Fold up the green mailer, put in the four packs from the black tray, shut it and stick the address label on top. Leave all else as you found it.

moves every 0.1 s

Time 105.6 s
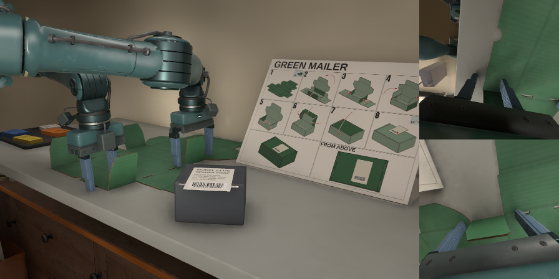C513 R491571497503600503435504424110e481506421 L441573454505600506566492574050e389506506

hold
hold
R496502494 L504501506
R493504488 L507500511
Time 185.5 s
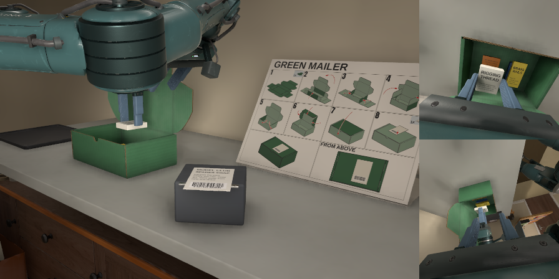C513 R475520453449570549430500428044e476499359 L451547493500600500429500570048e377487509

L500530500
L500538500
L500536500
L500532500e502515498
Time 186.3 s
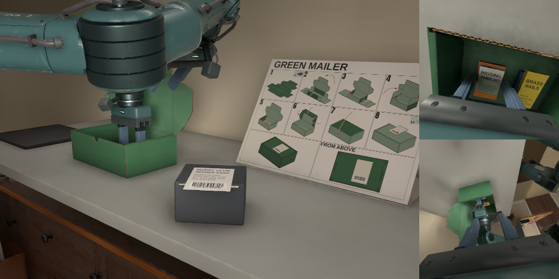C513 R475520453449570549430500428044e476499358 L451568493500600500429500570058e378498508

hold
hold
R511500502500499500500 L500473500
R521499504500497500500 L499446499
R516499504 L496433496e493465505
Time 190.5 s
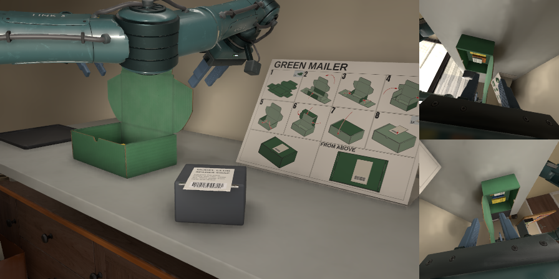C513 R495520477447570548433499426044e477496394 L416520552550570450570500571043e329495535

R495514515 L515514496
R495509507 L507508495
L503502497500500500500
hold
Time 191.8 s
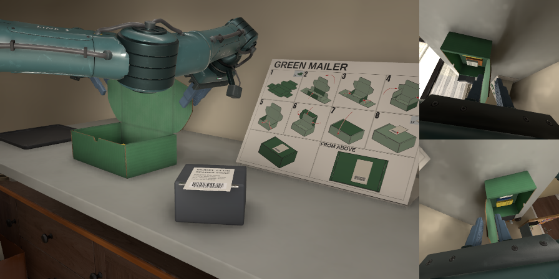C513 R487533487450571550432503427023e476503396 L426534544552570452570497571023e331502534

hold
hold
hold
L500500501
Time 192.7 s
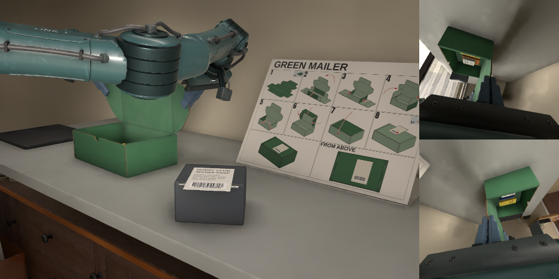C513 R485534486459571558420503440002e478504386 L425534542560570462557497582002e322502535

R488502490500531501500 L492501488499468500500
R488502493500531501500 L494501488499469500500
R488503494500531501500 L495502487499470500500
R487504496499530502500 L497502486498470501500
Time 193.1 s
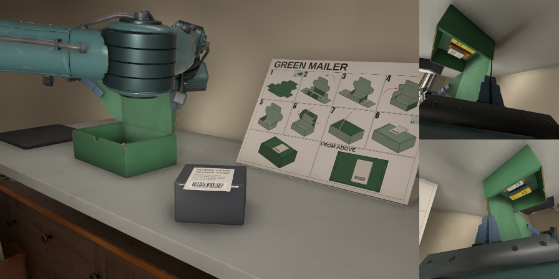C513 R480534483488569571402503481002e478502370 L423534536572569491515497599002e308498535

R487504497499529502500e500498494 L499503486498471501500e500501499
R487505499499530502500e500507505 L501504486498471501500
R487505501499531502500e501509515 L503504487497470501500
R488505503499531503500e501504528 L506504487497468501500
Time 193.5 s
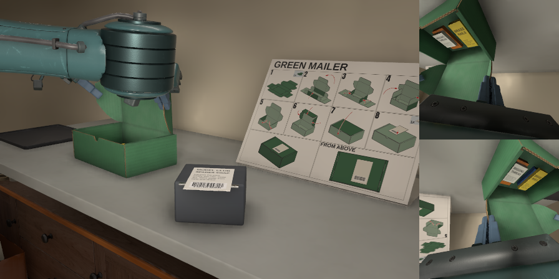C513 R474534483519568571403502524002e478503371 L423534530570568522472498596002e311498535

R488504505499532503500e500505539 L507504488497468501500
R489504507499532502500e498505547 L509505489497468501500
R490505508499532502500 L510505490497468501500
R492505506501526501500 L507506491498474499500
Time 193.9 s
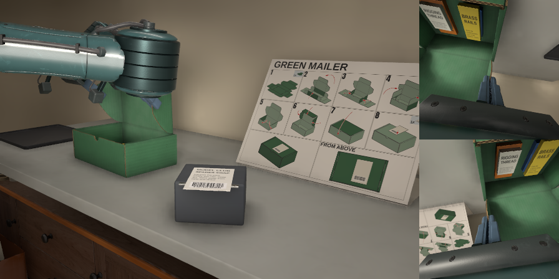C513 R469534486548567556423501564002e477504389 L426534525554567551432499573002e331500535

R494507502503516499500 L503508494501484497500
R496510497506508496500 L498510495504493495500
R495512493509503493500 L494513495508497492500
R495515491511501490500 L492516494511499490500
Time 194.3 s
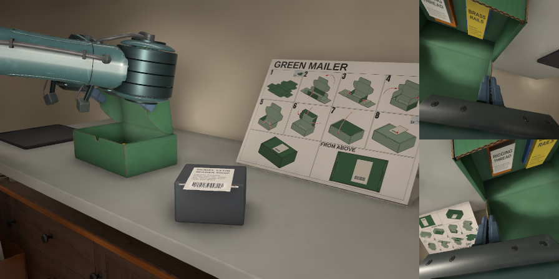C513 R466536485561557556433499574002e476509394 L426536522553556563423502563002e337503533

R496516491513500489500 L491517494512500489500
R497516492512500490500 L492517495511500490500
R497514492511500491500e497514493 L493515496510500491500
R498511494507500495500 L495512498506500494500
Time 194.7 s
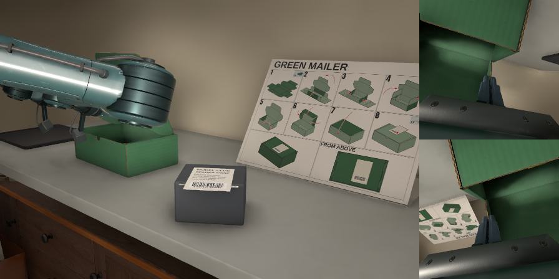C513 R463541482568533566431498572002e475516390 L423541519563533571424503565002e335511532

R500506497503501499500
R501504498 L499504501499499501500
L499504501
L499504501498499501514
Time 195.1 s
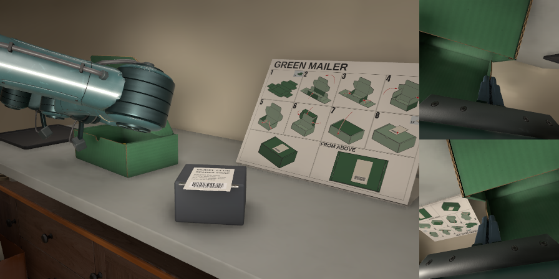C513 R463542482569529567431497572003e475517390 L423542519564529571425503566002e335512532

hold
hold
hold
L500500500500499501500
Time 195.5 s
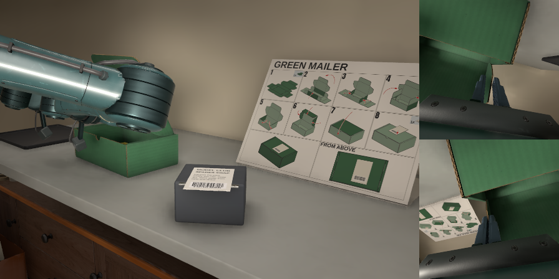C513 R463542482569529566431497573002e475517390 L422543519563531571424504565016e334513532

L494500494500500501500
L485500483501501501500e500501500
L483500481
L489499487500501500500
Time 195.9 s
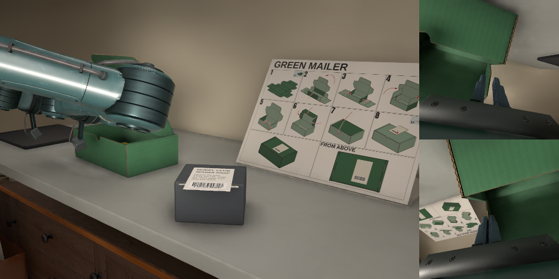C513 R463542482569529566431497573002e475517390 L417542514563530571425503566016e335513532

L487496502500503503500
L478490519501506507506
L477482526502512513500e444464509
L484476520503518520508e444454506
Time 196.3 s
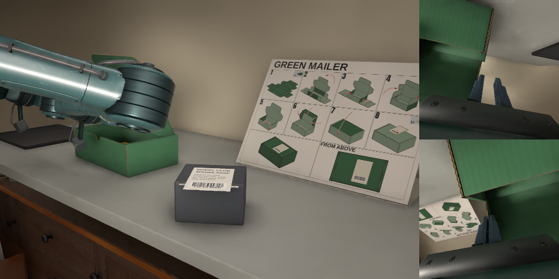C513 R463542482569529566431497573002e475517390 L410539519566536566431494573022e320506535

Re500500500 L491471513504522524500e451453499
L493470511504523525505
L494470511503524525500
L495471512503524525504
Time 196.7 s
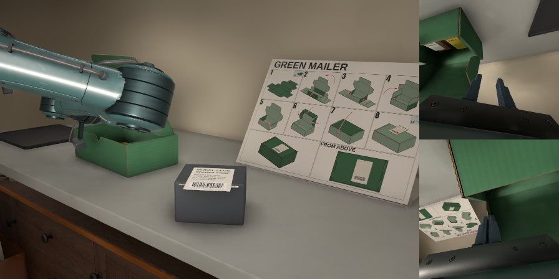C513 R463542482569529566431497573002e475517390 L406527525567558546465470589033e302488533

L499472510503524526500
L505474509504523526504
L514476507504524526500
L521479506504524526505
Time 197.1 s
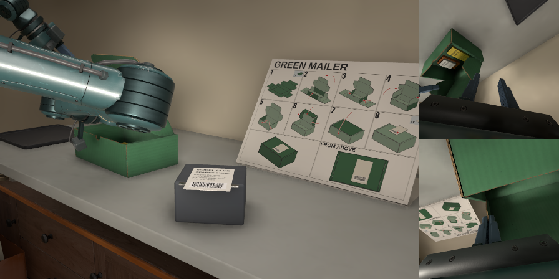C513 R463542482569529566431497573002e475517390 L408515529554579529510460591041e305477532

L527481504504524526500
L529482504504524526503
L531484501504523524500e563477488
L534485496503521522500e564480482
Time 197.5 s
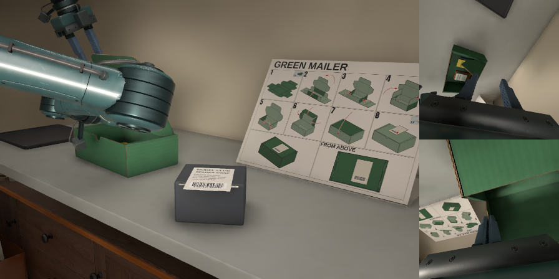C513 R463542482569529566431497573002e475517390 L420507531529594519553467578049e330467529

L538489484503514516500e561486478
L542495470502506507500e553492477
L545498461e547495475
L547499458500500499504e547497472
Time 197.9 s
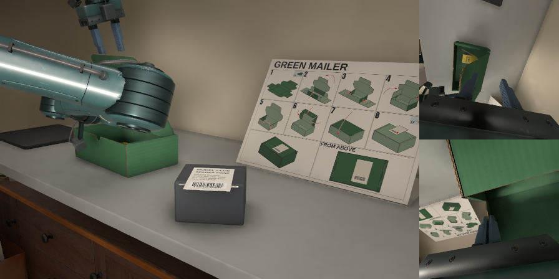C513 R463542482569529566431497573002e475517390 L437504520518597519567474569049e353462519

L533502465499500500500e534499478
L510506478499500501506
L494510489498500501500
L490513492497500502503
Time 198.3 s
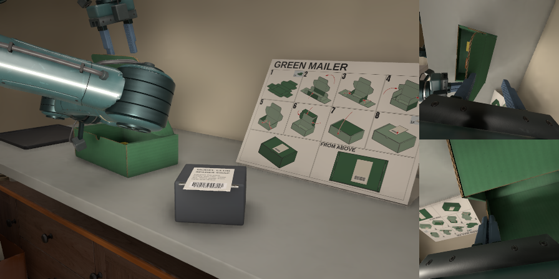C513 R463542482569529566431497573002e475517390 L444506509517597517568476570057e361462514

L492517492496500503500
L493521492495500505504
L494526493495500505500
L495529495495500505500
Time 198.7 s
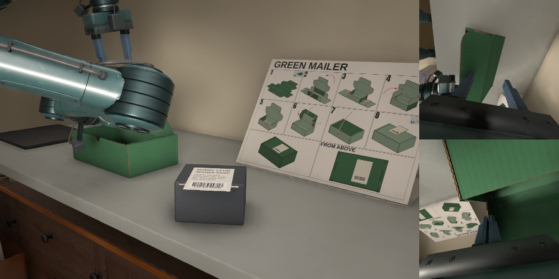C513 R462543481569529567431497572002e475517390 L440513505511599510569485571064e361466516

L498529498497500504500
L500527501499500502487e501509503
L501523502504500496500
L502519503511500490479
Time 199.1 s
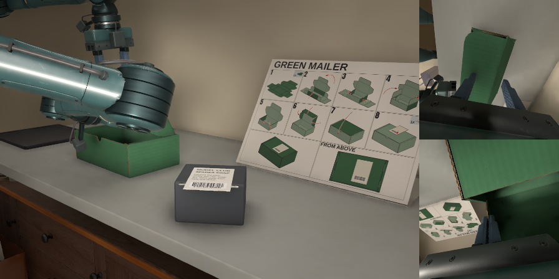C513 R463542481570530565432498573002e475517390 L440523504509599509569488571053e362470518

L503516504517499484500
L504513505521499481493
L505512506523500479500
L506510508523500478500
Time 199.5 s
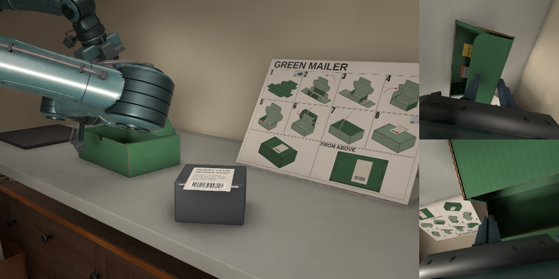C513 R463543481570530565432498574002e475517390 L441527506534587536561451562037e356467520

L506506508519500481500e499495498
L505503507513500488500
L504503504506500494500
hold
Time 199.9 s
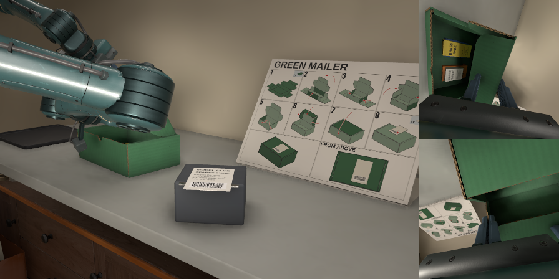C513 R463543481570530565432498574002e475517390 L443528508550570551549429550037e356465519

L501502502
L501502502501499500500
hold
hold
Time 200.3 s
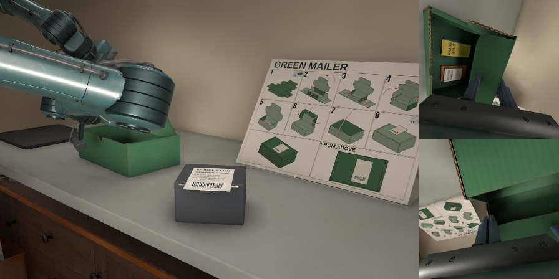C513 R463543481570530565432498574002e475517390 L443528508550569552548428550037e356465519

R498500500501499502515 L505502508500502500500
R497500500501499502514 L508502514500504500500
R491500495500500501500 L506502512
R486499491499501500500
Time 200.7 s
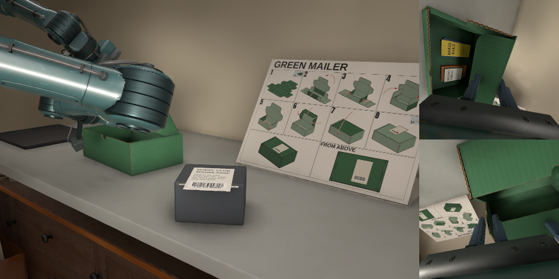C513 R462543481569531565432497573017e474518390 L445528511552569550550428548038e355466520

R487499491
R495500492
R515498483495498501500
R534494474488495502504e513470449
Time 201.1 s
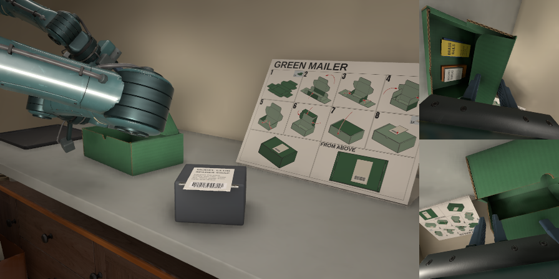C513 R460542476569533564432499573016e475517387 L445528511552569550550428548038e355467520

R542487475479491503500 L498504498501500499500
R541482481472488505507 L495506495502500498500
R537481482469487505500 L491509492503500497500
R533484478471485503500 L490511491504500497500
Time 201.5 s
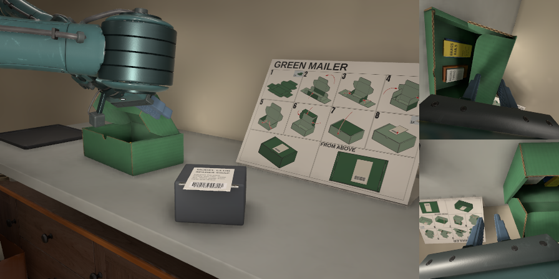C513 R477535466557560557421519559024e478499367 L443530509554567551548426546038e355467521

R526494467481481493500 L489513490504500496500
R519503455491477482500 L489514490504499496500
R513510447496475476500 L490515490504499496500e507505498
R511512446498474475500 L490516491504500496500
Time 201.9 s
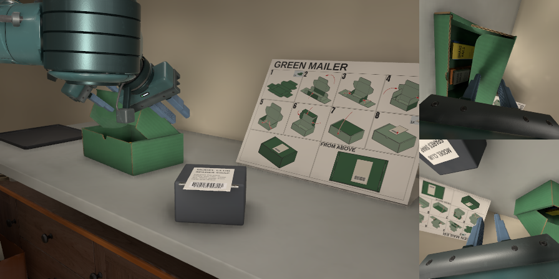C513 R486535448552560561415545527024e469497341 L439535505558560555543420542038e357469521

R511513446498474476500 L491516492504500496500
R512512446498474476500 L492516493504500497500
R512512446498474476500 L493515493503500497500
R512512446498474475500 L494514494502500498500
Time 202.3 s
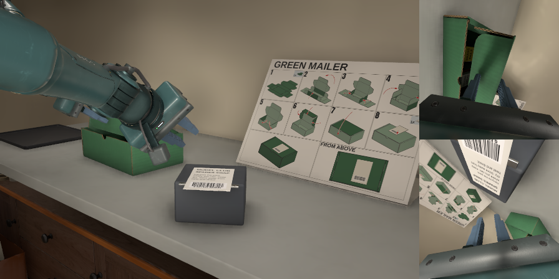C513 R491541425544546578432573495024e446493315 L435541502561554558539416538038e360474520

R512511446498474475500 L496512496
R512510447498474475500 L497510497
R511511447498473476500 L498507498
R510511448498474477500 L499504499
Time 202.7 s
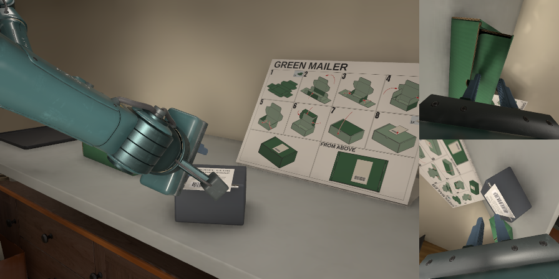C513 R495545402526536589469591472024e435485309 L434545500561553558538415537038e362477520

R508509459499480482500
R505506473500486488500
R503503487500492493500
R502501495
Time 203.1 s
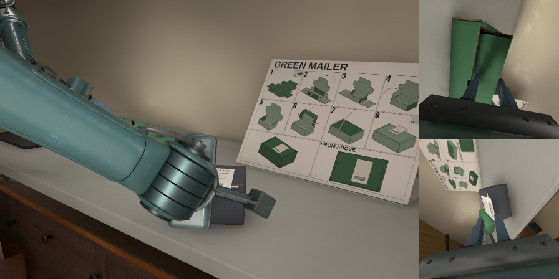C513 R498548388513534593495594466024e436487309 L434546500561553558539415537038e362477520

hold
R500500501500500500500
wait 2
L499502503491500510507
L498504505482501519515e480484508
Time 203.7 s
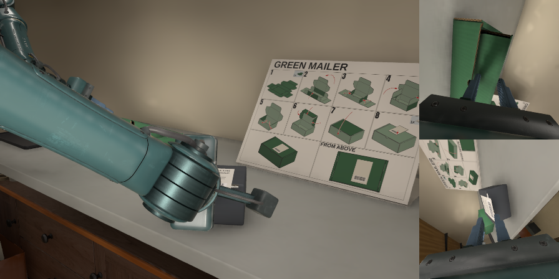C513 R498548388512534593496594466024e436487309 L434546501558559556543419540041e361476521

L496504502478501522500e482485506
L494506495478501521504e488494505
L494509491480501519500
L495513493483501517500
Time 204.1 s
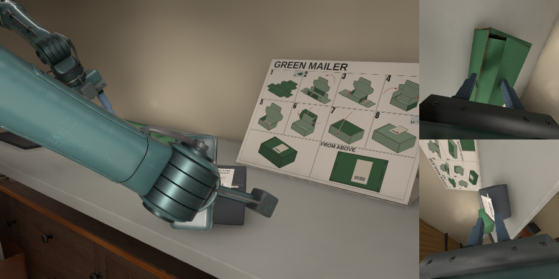C513 R498548388512534593496594466024e436487309 L432549500535587533564451560054e355473523

L496515495486500514500
L497515497489500511500
L498514498493500508500
L499509500496500505494
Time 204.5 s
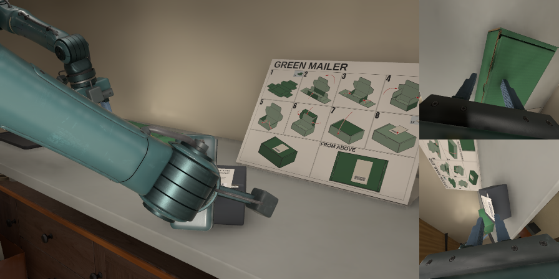C513 R498548389512534593496594466024e436487309 L430554499520596518570473566054e357477523

L499491506497497502500
L498473514498494499484
L499470526498490497500e483486505
L500478534498487497481
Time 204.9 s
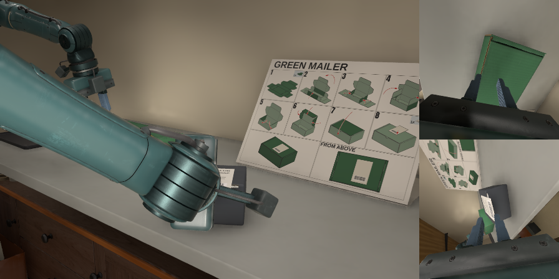C513 R498548388512534593496594466024e436487309 L430547504518597516565475572034e353475525

L501484539498486498500
L501484539498485498483
L500484538498485497500
L500484536498486497488
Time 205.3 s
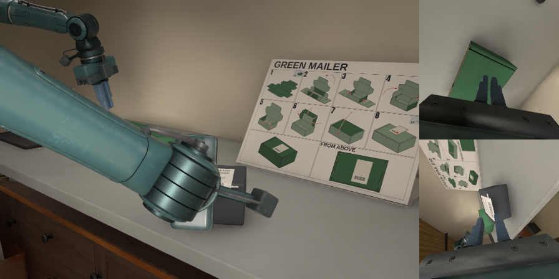C513 R498548388512534593496594466024e436487309 L430540520518597517547476585006e347474527

L500488529498489497500
L501492520499493498500
L501496511500496499500
L500498505
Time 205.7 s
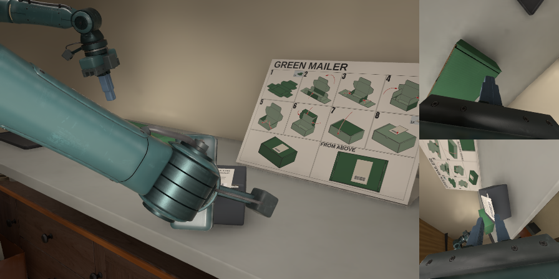C513 R498548388512534593496594466024e436487309 L430536529519597517536477590000e345474528

hold
hold
hold
hold
R499508507
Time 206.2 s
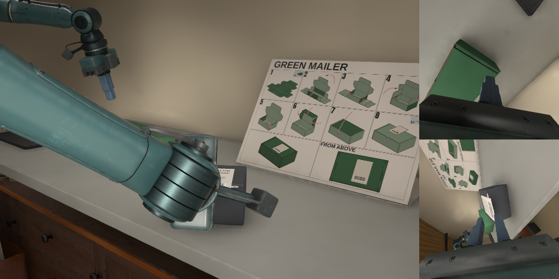C513 R498548388512534593496594466024e436487309 L430536530519596518535476591000e345474528

R499516515
R500517521
R501512522
R501507524
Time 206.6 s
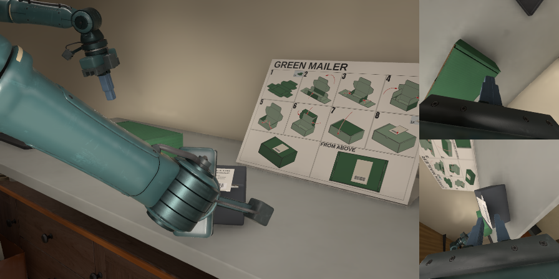C513 R498554396512534593496594466024e442490312 L430536530519596518535476590000e345474528

R502503524500500500486
R502500516
R501499506500500500476
R500499500
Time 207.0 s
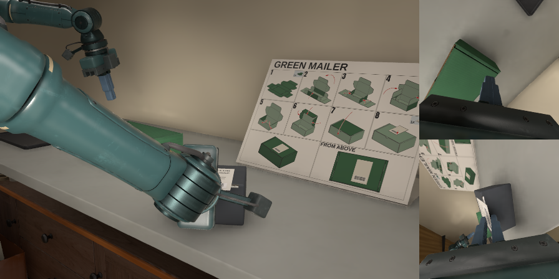C513 R499555403512534593496594466006e445492314 L430536530519596518535476590000e345474528

hold
hold
hold
hold
